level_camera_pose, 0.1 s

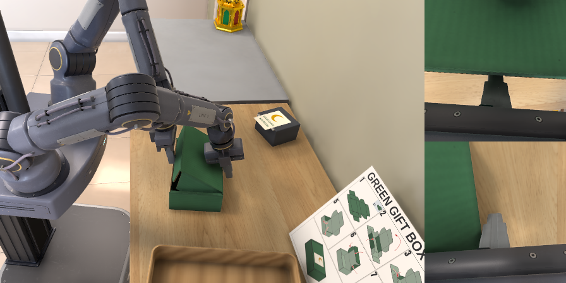R 120 793 774, 26 97 1, 97 -26 1, 0. L -57 755 783, 18 98 -7, -1 -7 -100, 0. Base. Camera 842, 6 65 76, 100 -9 0
R530698444526597501597474501000 L486689446518598493499493400000 B500500500

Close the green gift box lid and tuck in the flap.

R531703443531595500595469501000 L486688446518598494500494400000
